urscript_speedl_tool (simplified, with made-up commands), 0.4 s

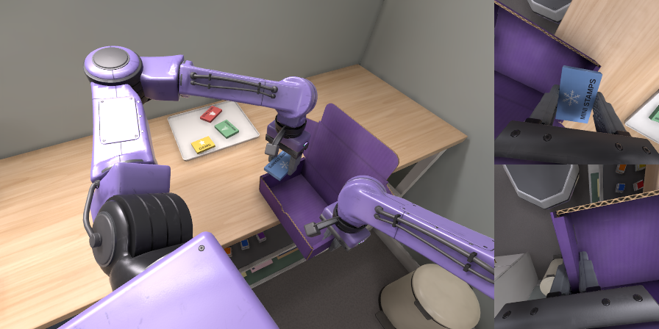R 215 592 234, 0 100 0, -47 0 88, 13. L 96 494 415, -1 100 1, -74 -1 67, 55. Base. Head 53 50. Camera 1476, 0 77 64, 100 0 0

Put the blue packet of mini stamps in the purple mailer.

right: speedl(in_tool([-0.001, 0.000, -0.001, 0.00, 0.00, 0.00]), a=5)
right: rq_move(255)
left: speedl(in_tool([-0.014, -0.142, 0.151, 0.00, -0.01, 0.53]), a=5)
left: rq_move(116)
set_base([0.000, 0.000, 0.000])
set_head([0.00, 0.00])
